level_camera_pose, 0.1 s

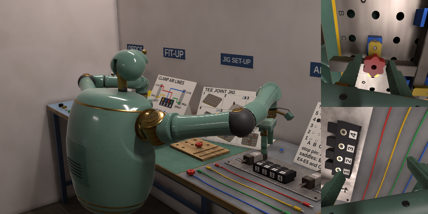R 398 535 1424, 0 100 -1, -44 -1 -90, 110. L -121 592 2049, 0 100 0, 91 0 41, 44. Base. Camera 707, -1 25 97, 100 4 0
R600634606500600499456499410110 L470648762500600500591500541044 B500500500

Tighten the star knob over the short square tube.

L470648762500600500588500548009
